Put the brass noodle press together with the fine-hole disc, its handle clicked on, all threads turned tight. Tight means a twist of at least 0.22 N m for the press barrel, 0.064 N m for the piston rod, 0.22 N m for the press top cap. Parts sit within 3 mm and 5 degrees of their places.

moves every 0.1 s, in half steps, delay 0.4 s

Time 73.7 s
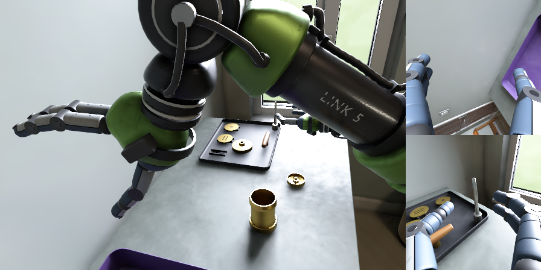C531 R565626480454510588589501546063t500459645i512539647m488539647e648559395 L458551316412546514545589492126t500575645i512426647m488426647e574552297

hold
hold
R496500512t500508500i500492500m500492500
R492500527500500498500t500512500i500488500m500488500
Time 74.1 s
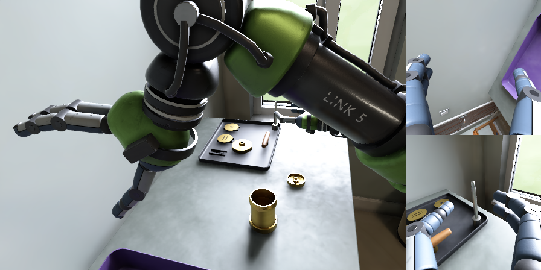C531 R565625481454509588589501546063t500459645i512539647m488539647e647559396 L458550316412546514545589492126t500575645i512426647m488426647e574552297

R480502550t500512500i500488500m500488500
R472504565i500493500
R471504560t500504499i500496499m500496499
R477502545t500502500i500497500m500497500
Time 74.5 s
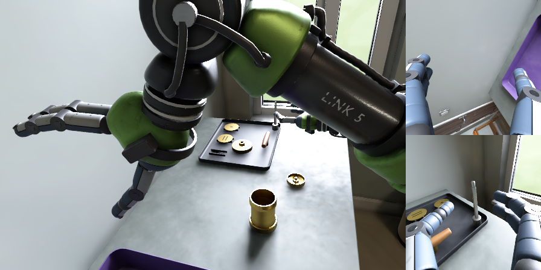C531 R564625482454509588589500546061t500460645i512538647m488538647e647559396 L458550316412546514545589492126t500575645i512426647m488426647e574552297

R488502526t500503500m500497500
R494500515t500508499i500493499m500493499
Rt500500501i500499500m500499500
Rt500506499i500494499m500495499
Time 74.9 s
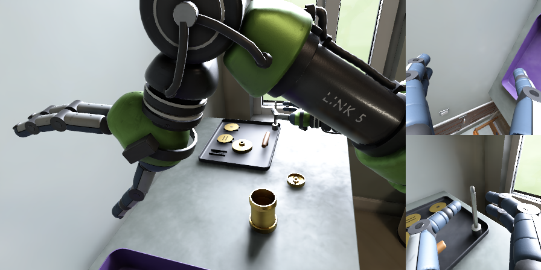C531 R560626490454509588589500546038t500472645i512527646m488527647e640558404 L458551316412546514545589492126t500575645i512426647m488426647e574552297

Rt500499501i500501501m500501501
hold
hold
Ri500501500
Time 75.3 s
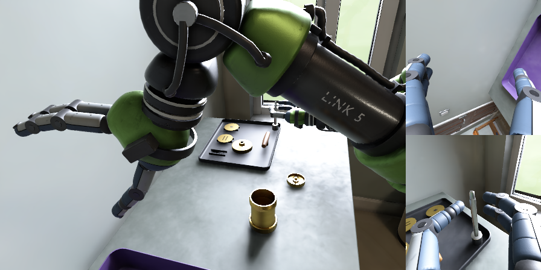C531 R558626494454509588589500546028t500477645i512522646m488522646e637557408 L458550316412546514545589492126t500575645i512426647m488426647e574552297

Rt500505500i500495500m500495500
hold
Rt500505500i500495500m500494500
Rt500505500i500495500m500494500
Rt500505500i500495500m500494500
Rt500505500i500495500m500494500
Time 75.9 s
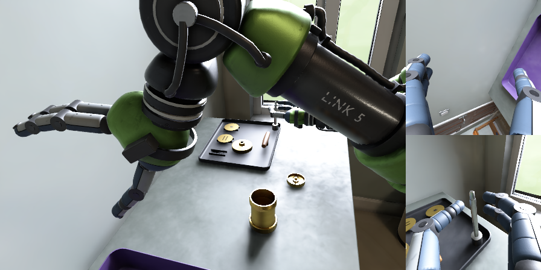C531 R558626494454509588589500546028t500477646i512522647m488522647e637557409 L458550316412546514545589492126t500575645i512426647m488426647e574552297

Rt500505500i500494500m500494500
Rt500505500i500494500m500494500
Rt500503500i500494500m500494500
Rt500501499i500499499m500498499
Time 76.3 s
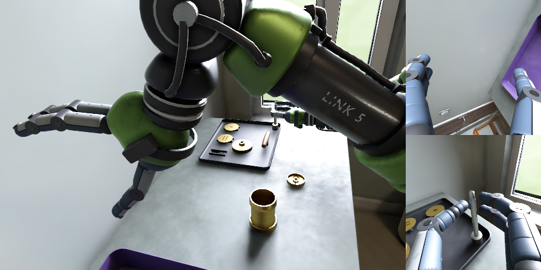C531 R558626494454509588589500546015t500484646i512516647m488515647e637557408 L458550316412546514545589492126t500575645i512426647m488426647e574552297

Rt500505498i500497498m500496498
Rt500509496i500495497m500494496
R502488498m500493497
R502472498
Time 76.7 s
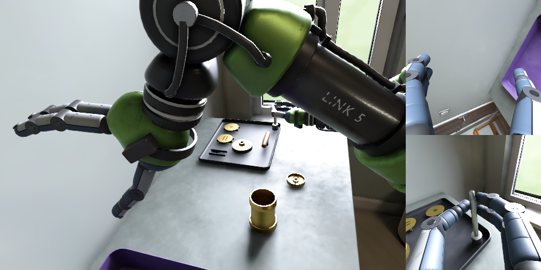C531 R558626494454509588589500546007t500487646i512511647m488511648e637557408 L458550316412546514545589492126t500575645i512426647m488426647e574552297

R501450478500498500500
R501430441500492502500
R501432397502484502500
R503450359502472502500
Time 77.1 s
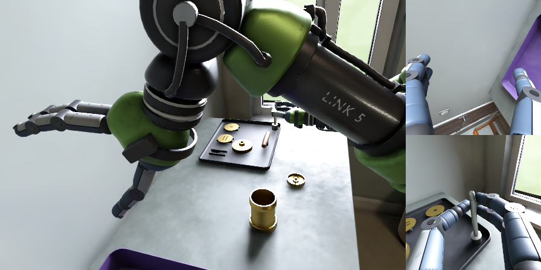C531 R558626494454509588589500546005t500488645i512510646m488510647e637557408 L458550316412546514545589492126t500575645i512426647m488426647e574552297

R503474335502464500500
R502492324502460500500
R503500322502458500500
R501504322500458500500
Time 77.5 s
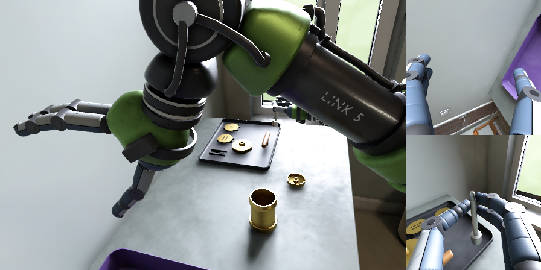C531 R558618487451509587587500549005t500488645i512510646m488510647e646559397 L458550316412546514545589492126t500575645i512426647m488426647e574552297

R501504320500456502500
R501506320500456502500
R502510326502460502500
R502516342502468500500
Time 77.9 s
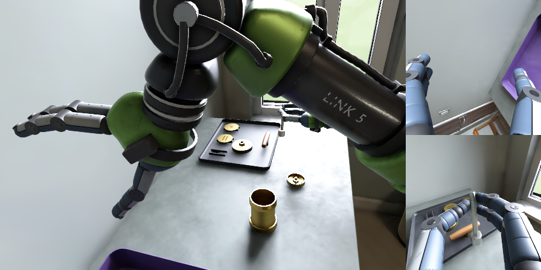C531 R558615460435509576576499565005t500488645i512510646m488510647e660558384 L458550316412546514545589492126t500575645i512426647m488426647e574552297

R501524375500476500500
R501532415500486500500
R501530454
hold
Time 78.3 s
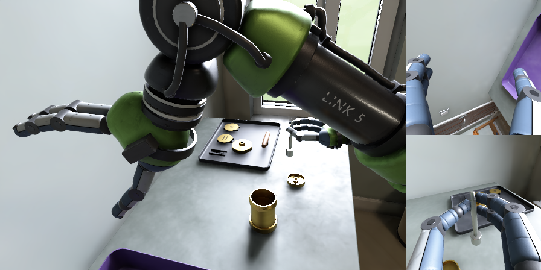C531 R557616431420509559559500581005t500488645i512510646m488510647e672555382 L458550316412546514545589492126t500575645i512426647m488426647e574552297

R501508492
hold
hold
hold
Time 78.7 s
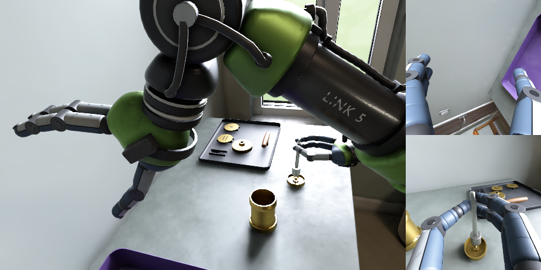C531 R557620414414509551551500586005t500488645i512510646m488510647e675555388 L458550316412546514545589492126t500575645i512426647m488426647e573551297

R502500500
R502504500500502498500
R500508500503502496500
R500512500503504496500
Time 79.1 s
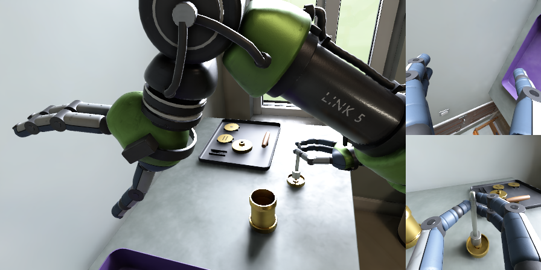C531 R557621413414509550550499586005t500488645i512510646m488510647e674555389 L458550316412546514545589492126t500575645i512426647m488426647e573551297

R500514500
R502514500
R502512500
hold
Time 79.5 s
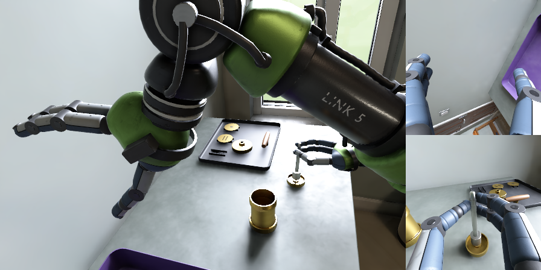C531 R557622414415509551551498586005t500488645i512510646m488510647e674556389 L458551316412546514545589492126t500575645i512426647m488426647e573551297

R504498499
hold
hold
hold
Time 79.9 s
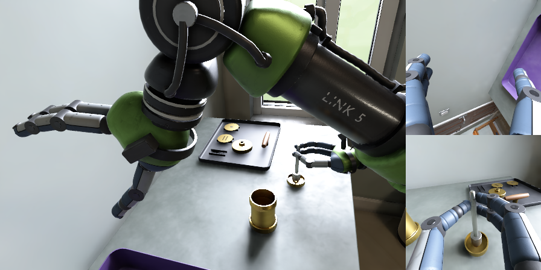C531 R557624414415509552552498585005t500489645i512511646m488510647e672556390 L458550316412546514545589492126t500575645i512426647m488426647e573551297

hold
hold
R502498500t500504498i500497499m500496498
Rt500501500i500499500m500499500
R502496500t500499500i500501500m500501500
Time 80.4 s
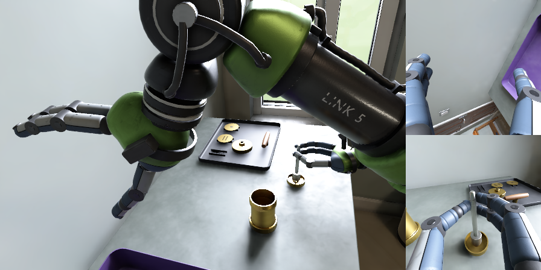C531 R557624414415510552552497585005t500488645i512510646m488510647e673556390 L458550316412546514545589492126t500575645i512426647m488426647e573552297

Rt500498500i500503500m500503500
Rt500496500i500504500m500504500
R502494500t500494500i500506500m500507500
R502484500t500487500i500512500m500513500
R500468502502498498500t500489500i500511500
R493456503510496489500
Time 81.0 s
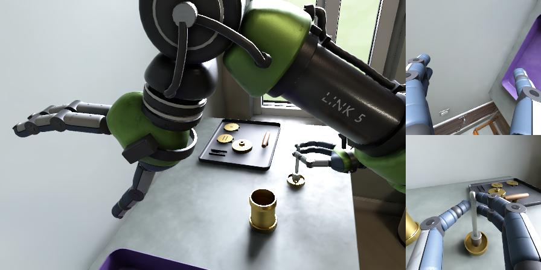C531 R557624414415510552552498585009t500486645i512512647m488512647e673556390 L458551316412546514545589492126t500575645i512426647m488426647e573552297

R489448506517494480500
R486450510525494471500
R486456512527494468500
R488464512529492468500
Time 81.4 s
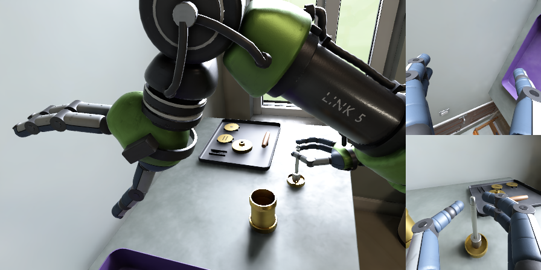C531 R557621414415510552552497586032t500475646i512523647m488524647e674555389 L458550316412546514545589492126t500575645i512426647m488426647e573551297

R490470513529490468500
R490474513531490466500
R490474511532488464500
R488474510534486461500
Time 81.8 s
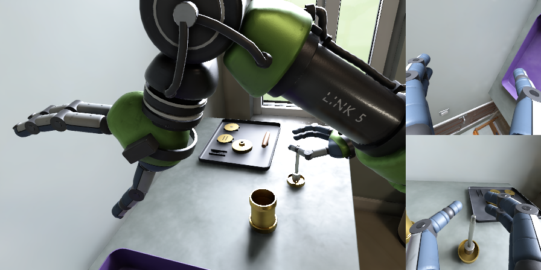C531 R554614415415517550546479586035t500473646i512525647m488526647e680553387 L458550316412546514545589492126t500575645i512426647m488426647e574551297

R488470512541480454500
R485464516551474445500
R487454522563464433500
R488444526574454422500
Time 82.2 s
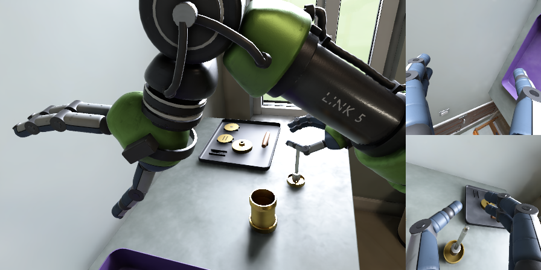C531 R552609416415524547534457583036t500473646i512526647m488526647e682553386 L458551316412546514545589492126t500575645i512426647m488426647e573551297

R498434528582440415500
R508426526586430412500
R521424521584418414500
R532426515581410417500
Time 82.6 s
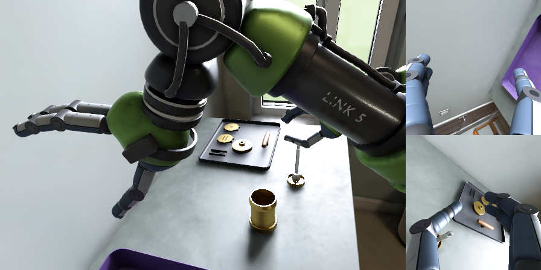C531 R549604417417537541503429570036t500473646i512526647m488526647e679554386 L458550316412546514545589492126t500575645i512426647m488426647e573551297

R544432507577402421500
R550446504574394426500
R553472500569386432500
R551504500564380439500
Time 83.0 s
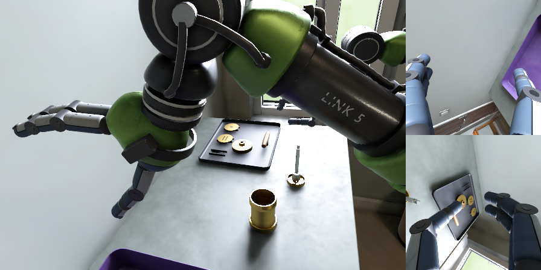C531 R550593421424557532447418521036t500473646i512526647m488526647e669557390 L458551316412546514545589492126t500575645i512426647m488426647e573551297

R540536500559374444500
R526558502554370452500
R514568504547366459500
R507574505542362466500
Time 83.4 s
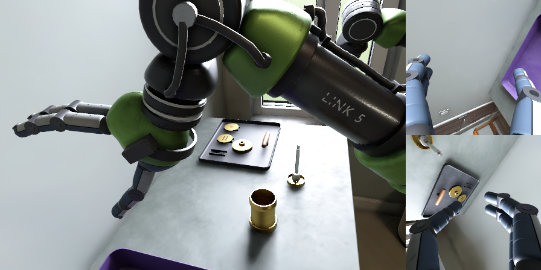C531 R557585422436575517428449453036t500473646i512526647m488526647e663558392 L458550316412546514545589492126t500575645i512426647m488426647e574552297

R503572505534362475500
R501572504529364482500
R502568502520372489500
R501572504515384496500
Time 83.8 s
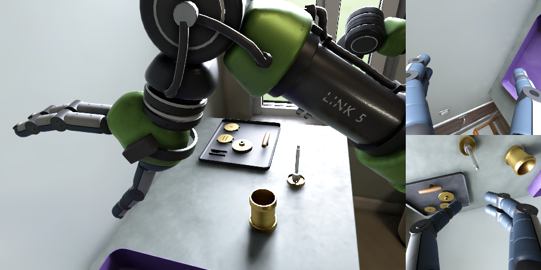C531 R561594421452588499473484405036t500473646i512526647m488526647e667557391 L458550316412546514545589492126t500575645i512426647m488426647e574552297

R499586506508404501500
R499606506506426503500
R499622504503456505500
R502622502
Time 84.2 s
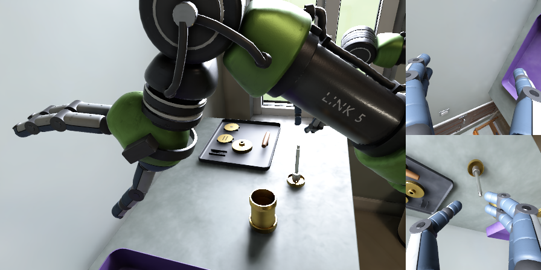C531 R562606421470594482545497411036t500473646i512526647m488526647e668557387 L458550316412546514545589492126t500575645i512426647m488426647e574552297

R504600501502492502500
R504570501
R504538501
hold
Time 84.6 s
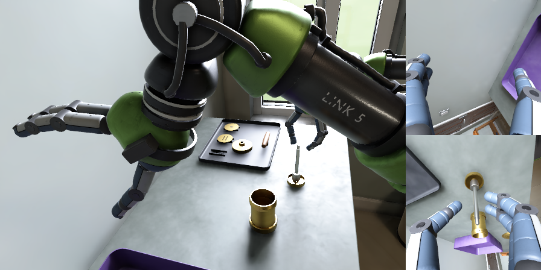C531 R561623422478594474576499434036t500473646i512526647m488526647e664558386 L458551316412546514545589492126t500575645i512426647m488426647e574552297

hold
hold
hold
R495504493t500501500i500499500m500498500
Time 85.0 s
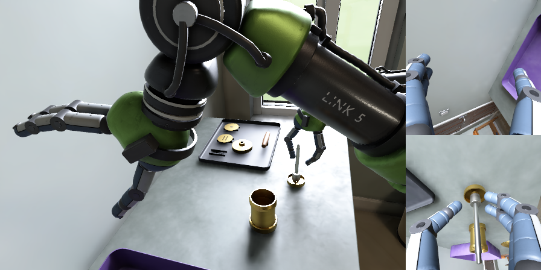C531 R562635422478594474577500436036t500473646i512526647m488526647e661558387 L458550316412546514545589492126t500575645i512426647m488426647e574552297

R490510484t500505499i500496499m500495499
R480520473t500502500i500498500m500498500
R475526466t500503499i500497499m500497499
R475532468t500499500i500500501m500501500
R478534472
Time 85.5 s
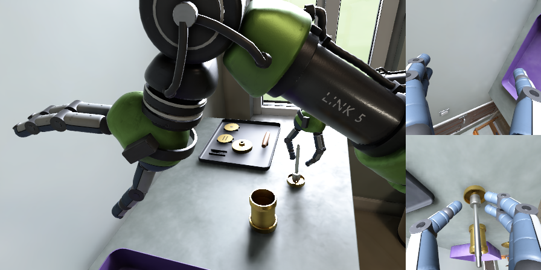C531 R561635421478594474577500436035t500473645i512525647m488525647e661558387 L458550316412546514545589492126t500575645i512426647m488426647e574552297

R487530482i500501500m500501500
R494522489
R499512496
R502506498
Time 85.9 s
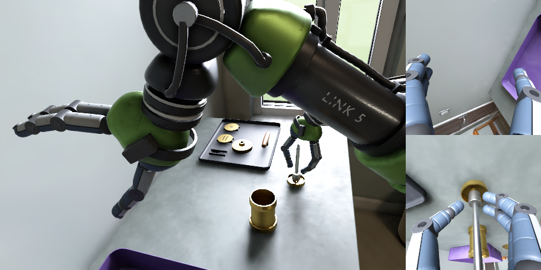C531 R557640417478594474577500436030t500476645i512523647m488523646e659558390 L458550316412546514545589492126t500575645i512426647m488426647e574552297

hold
hold
hold
Rt500504500i500496500m500495500
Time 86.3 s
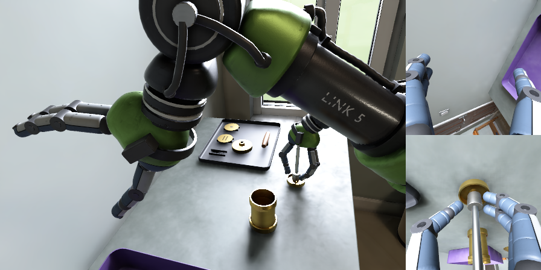C531 R556643415478594474577500436031t500475645i512524646m488523646e657559391 L458550316412546514545589492126t500575645i512426647m488426647e574552297

R502500500498500498500
Ri500496500
Rt500504500i500496500m500495500
Rt500504500i500496500m500495500
R502500500500504500500i500496500m500495500
R504500499500524500500t500504500i500496500m500498500
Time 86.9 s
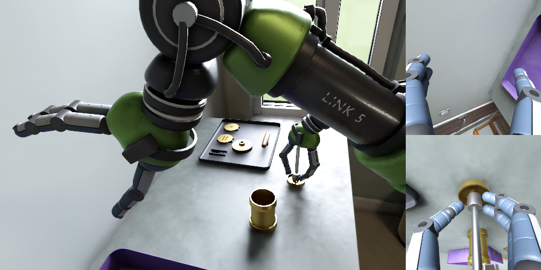C531 R556644415478594474577500436026t500478645i512521646m488520647e657559391 L458551316412546514545589492126t500575645i512426647m488426647e574552297

R506500499500546500500t500502499i500498499m500497499
R507500497500566500500t500510496i500492497m500491496
R505500497498578500500t500515494i500490496m500488495
R502498498498586500500t500514494
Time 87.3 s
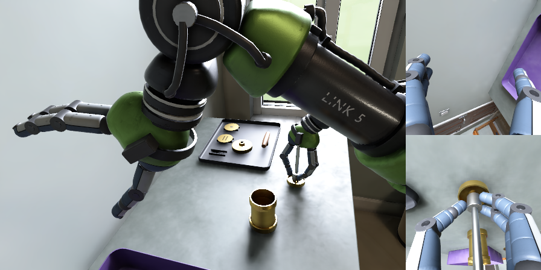C531 R556644415479594473577499436019t500481645i512518646m488516647e657559391 L458550316412546514545589492126t500575645i512426647m488426647e574552297

R502498498498600500500t500515494i500489496m500488496
R500500498498620500500t500517493i500488496m500486495
R501502496498636502500t500518492i500486495m500485494
R499502496500648502500
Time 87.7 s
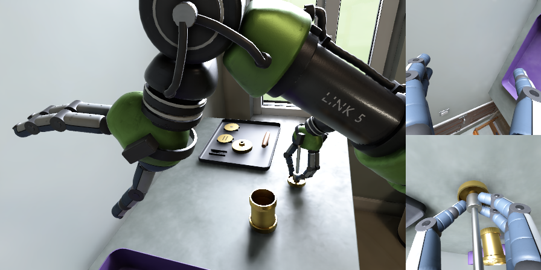C531 R557644414473594480555498416015t500483645i512516646m488514646e659558391 L458550316412546514545589492126t500575645i512426647m488426647e574552297

R497500493502652500500
R497500493502652498500
R497500493500652498500
R495500493500652498500
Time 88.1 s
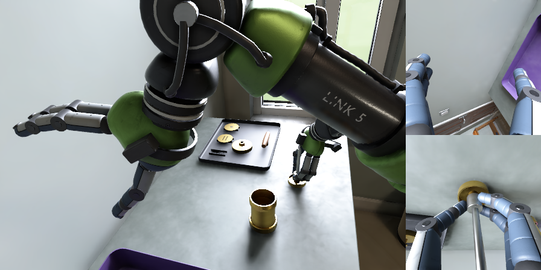C531 R557644414467594497497496400014t500484644i512516646m488514646e655559393 L458550316412546514545589492126t500575645i512426647m488426647e574551297

R495500495498652498500
R495500495498652498500
R494500497498652498500
R494500499498654498500
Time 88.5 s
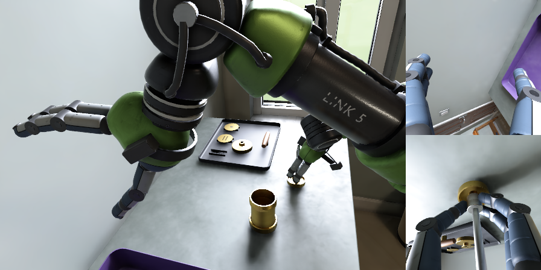C531 R557645414474594524424496435014t500484644i512516646m488514646e637558393 L458551316412546514545589492126t500575645i512426647m488426647e573551297

R494500501498654500500
R493500503498654500500
R495500505498654502500
R495500505496654501500
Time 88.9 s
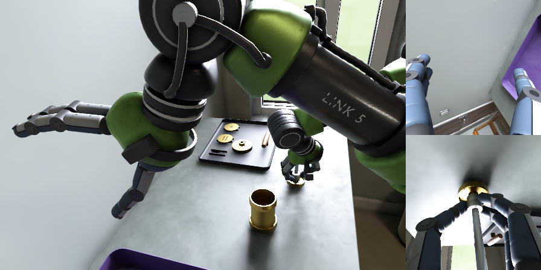C531 R556645414500594535401496513014t500484644i512516646m488515646e616553394 L458550316412546514545589492126t500575645i512426647m488426647e574552297

R497500508498656502500
R499500508498656502500
R501500508498656502500
R501500508499654504500
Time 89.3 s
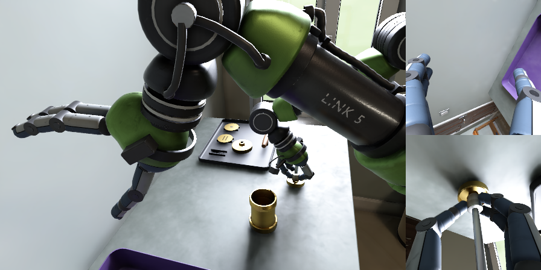C531 R556645413527593524443495582014t500484644i512516646m488515646e604547402 L458551316412546514545589492126t500575645i512426647m488426647e574552297

R503500509499654504500
R503500507499654504500
R505500507500656502500
R507500505500656502500
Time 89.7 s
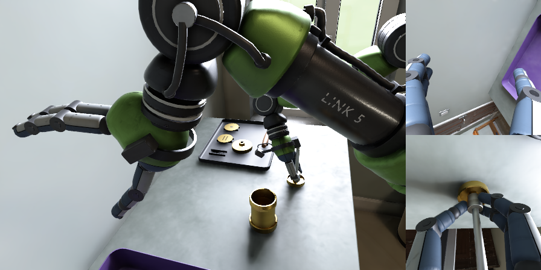C531 R555645414536593496523495597014t500484644i512516646m488515646e611550407 L458551316412546514545589492126t500575645i512426647m488426647e574552297

R507500505499648504500
R508500503501636504500
R504500503501602506500
R502498502501562506500
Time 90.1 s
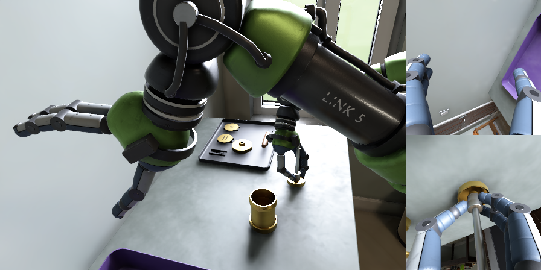C531 R555645415521594472588494548014t500484644i512516646m488514646e630557403 L458550316412546514545589492126t500575645i512426647m488426647e574552297

hold
hold
Rt500513495i500487495m500487495
R500500500500502500500t500510497i500490497m500489496
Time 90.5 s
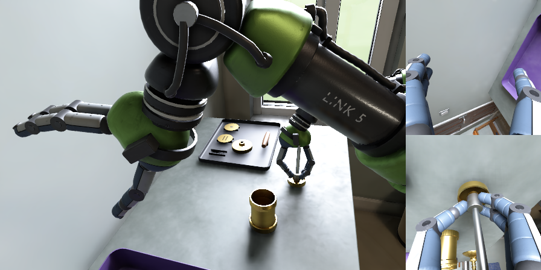C531 R556645415497594466597494475014t500484644i512516646m488515646e647559395 L458550316412546514545589492126t500575645i512426647m488426647e574552297

R500500500
Rt500512496i500489496m500488496
Rt500514494i500487495m500487495
Rt500511496i500490497m500490496
